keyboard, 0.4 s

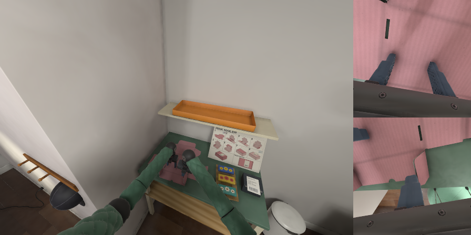R 49 827 575, -15 99 6, 93 16 -33, 0. L -45 895 710, 0 100 0, 94 0 -34, 60. Base. Camera 909, 0 50 86, 100 0 0

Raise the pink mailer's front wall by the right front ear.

R> d14 r3 s43 i9 l7 z22
